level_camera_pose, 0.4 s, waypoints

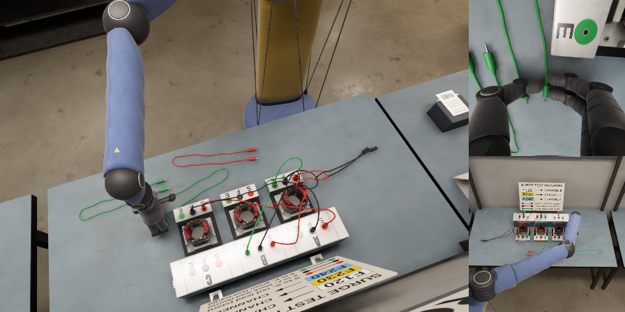R -313 989 279, -6 100 4, 31 5 -95, 7, tips 0 -17 158, 15 10 160, -15 14 160. Base. Camera 992, -4 89 46, 100 5 0
R422747320494600504531505405007t500500500i500500500m500500500 B500500500

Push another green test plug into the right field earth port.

R422747320494600504531505405000t500507496i500495497m500493497
